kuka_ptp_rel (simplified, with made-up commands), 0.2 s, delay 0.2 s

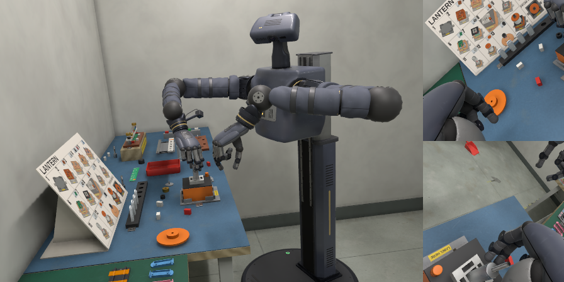R joints 95 27 -100 100 112 -49 -33, 461 31 118, 1 0 -100, -11 99 -1, 28, tips 15 25 124, 24 68 125, 6 68 125, -10 41 65, -21 39 59. L joints 120 83 -111 127 85 -60 23, 450 291 192, 1 0 -100, -91 42 -1, 15, tips 15 -26 125, 15 -68 125, 6 -43 74, -10 -40 66, -21 -39 60. Torso joints 633. Base. Camera 904 1241 555, -38 -89 -26, -91 41 -9

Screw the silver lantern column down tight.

R: PTP_REL {A1 -0.98, A2 -6.88, A3 1.67, A4 -10.13, A5 4.20, A6 -15.13, A7 -20.60}
R: GRIP(27.7)
L: PTP_REL {A1 0.09, A2 0.03, A3 0.07, A4 0.03, A5 0.09, A6 -0.12, A7 -0.01}
L: GRIP(14.3)
